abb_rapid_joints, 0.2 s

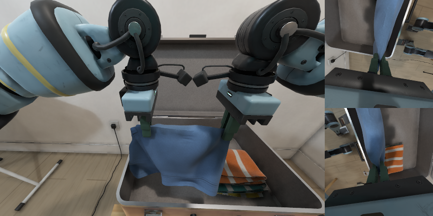R joints 150 37 -77 108 -70 108 -13, 498 -160 334, 0 -1 -100, 100 -4 0, 8. L joints 148 17 -74 96 -75 108 -11, 507 39 335, 1 0 -100, -100 6 -1, 8. Torso joints 127. Base. Head 0 32. Camera 299 0 530, 85 0 -52, 0 -100 0
T_ROB_R: MoveAbsJ [150.1,37.4,-76.8,107.5,-70.0,107.8,-12.8], vmax, fine, tool0;
T_ROB_R: g_MoveTo 8.0;
T_ROB_L: MoveAbsJ [147.5,17.1,-74.1,95.6,-74.7,108.0,-10.9], vmax, fine, tool0;
T_ROB_L: g_MoveTo 7.6;
Set_torso [126.6];
Set_base [0.0,0.0,0.0];
Set_head [0.0,31.5];

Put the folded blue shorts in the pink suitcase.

T_ROB_R: MoveAbsJ [149.1,37.8,-79.6,108.3,-70.4,105.3,-13.2], vmax, fine, tool0;
T_ROB_R: g_MoveTo 5.2;
T_ROB_L: MoveAbsJ [148.2,18.3,-79.0,96.4,-73.2,104.1,-11.9], vmax, fine, tool0;
T_ROB_L: g_MoveTo 5.8;
Set_base [0.0,-0.1,0.0];
